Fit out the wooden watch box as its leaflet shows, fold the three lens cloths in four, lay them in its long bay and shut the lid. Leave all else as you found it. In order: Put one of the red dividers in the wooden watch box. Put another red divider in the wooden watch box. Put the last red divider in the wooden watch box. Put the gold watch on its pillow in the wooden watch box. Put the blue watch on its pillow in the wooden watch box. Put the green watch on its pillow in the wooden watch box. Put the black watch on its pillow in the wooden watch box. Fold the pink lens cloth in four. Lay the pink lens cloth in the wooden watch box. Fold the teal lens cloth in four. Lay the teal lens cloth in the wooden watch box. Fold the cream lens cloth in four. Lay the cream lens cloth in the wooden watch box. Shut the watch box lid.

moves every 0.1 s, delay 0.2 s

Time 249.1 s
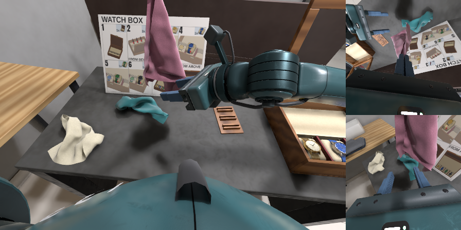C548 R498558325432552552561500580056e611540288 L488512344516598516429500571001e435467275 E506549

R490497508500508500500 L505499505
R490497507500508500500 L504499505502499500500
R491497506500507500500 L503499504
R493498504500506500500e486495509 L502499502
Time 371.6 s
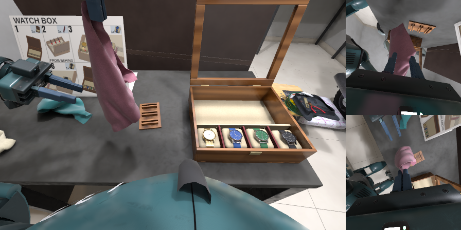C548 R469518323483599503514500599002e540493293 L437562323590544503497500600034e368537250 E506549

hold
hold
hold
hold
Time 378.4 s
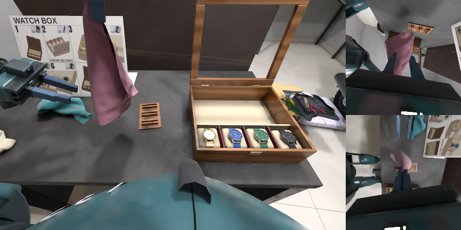C548 R469518323471596504469487594002e548495296 L434562323590544503497500600034e367537249 E506549

R500500500505483504500
R500500500505483503500
R500500500506484503500
R500500500507484503500
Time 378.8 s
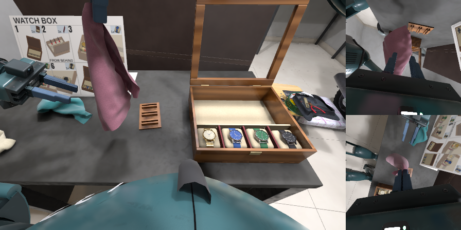C548 R468518323464593503448477582002e551498298 L434562323590544503497500600034e367537249 E506549

R500500500508484504500
R500500500509484504500
R500500501509485504500
R500500500509485503500
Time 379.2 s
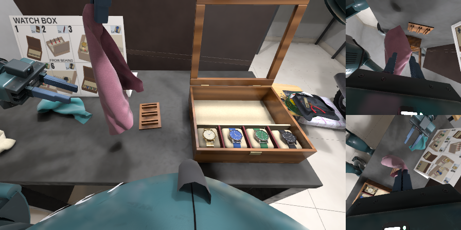C548 R468518323459591504432466565002e554501300 L434562323590544503497500600034e367537249 E506549

R500501500510485503500
R500500500510485504500
R500500500510485504500
R500500500510485503500
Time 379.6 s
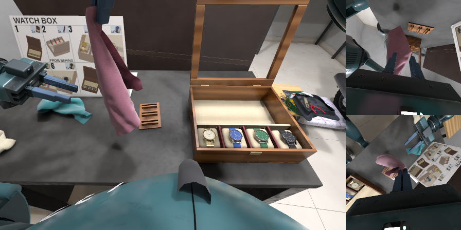C548 R468518323453588507422454542002e558503301 L434562323590544503497500600034e367537249 E506549

R500500500509485503500
R500500500509485504500
R500500500510485504500
R500500500511486503500
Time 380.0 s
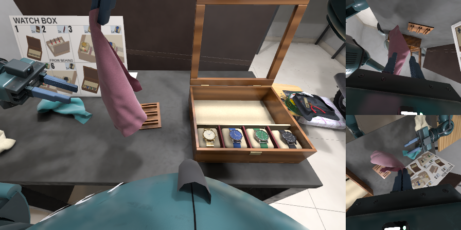C548 R469518323447584509418446517002e561507303 L434562323590544503497500600034e367537249 E506549

R500500499511486502500
R500501500512487502500
R500500500513488503500
R500500500513488502500
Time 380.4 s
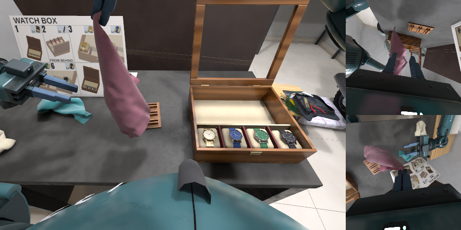C548 R469518323441580510419442490002e564510304 L434562323590544503497500600034e367537249 E506549

R500500500513488502500
R500500501513488502500
R500500500513488502500
R500500500514488502500
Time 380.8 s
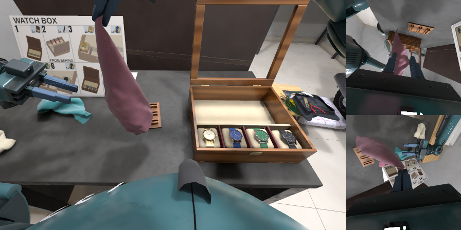C548 R469518323436575515425443465002e568513304 L434562323590544503497500600034e367537249 E506549

R500500500514488502500
R500500500514488502500
R499500499514488502500
R500500500514490501500
